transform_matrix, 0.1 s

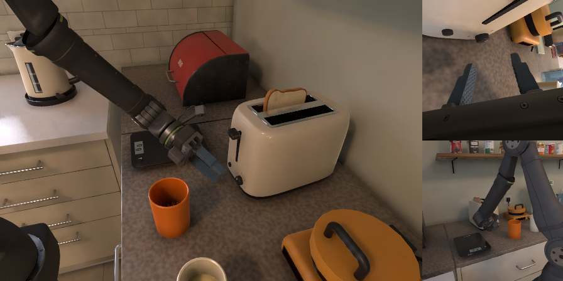R 500 42 62, 58 -68 -45, 5 -52 86, 55. Camera 368 -362 471, 23 77 -59, 96 -28 1
matrix: 0.813 0.054 0.579 0.500 0.519 -0.516 -0.681 0.042 0.262 0.855 -0.447 0.062; gripper: 0.055

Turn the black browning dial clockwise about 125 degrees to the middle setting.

matrix: 0.813 0.055 0.579 0.502 0.522 -0.507 -0.686 0.042 0.256 0.860 -0.441 0.061; gripper: 0.051
